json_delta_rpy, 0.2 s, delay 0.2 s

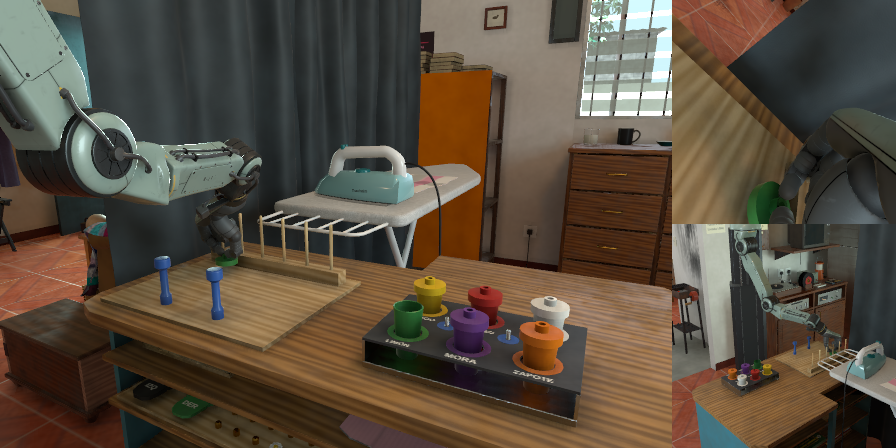R 464 513 43, 27 15 -95, -39 92 3, 2, tips 22 39 129, 25 68 131, 8 52 82, -14 49 74. Base. Camera 251 -484 349, 42 87 -23, 90 -44 -1

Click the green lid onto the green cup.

{"arm": {"position": {"x": 9.2, "y": -29.9, "z": 25.8}, "rotation": {"roll": -0.2, "pitch": 0.0, "yaw": -6.9}, "grip": 0.00}}
